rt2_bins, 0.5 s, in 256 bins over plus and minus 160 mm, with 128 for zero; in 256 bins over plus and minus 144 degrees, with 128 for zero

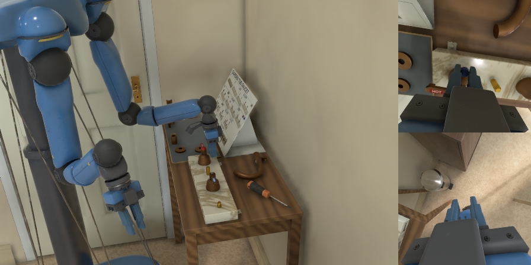R 331 -426 232, 29 -24 -93, -64 -77 0, 24. L 483 224 88, 6 2 -100, 25 -97 -1, 18. Base. Camera 654 -1325 1009, -13 88 -47, 99 12 -6

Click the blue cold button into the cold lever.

0 128 128 128 128 128 128 191 137 30 156 129 126 128 255 128 128 128
